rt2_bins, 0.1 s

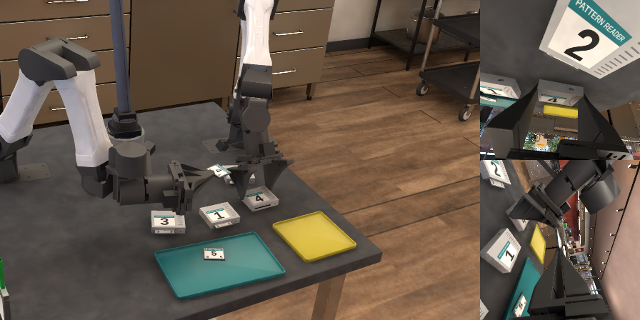R 353 69 122, 17 99 0, 0 0 100, 2. L 305 216 18, 50 4 -87, -9 100 0, 69. Camera 1405 -461 857, -75 43 -51, 44 89 11

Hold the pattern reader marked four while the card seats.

0 128 128 128 128 128 128 255 129 127 140 128 128 119 37
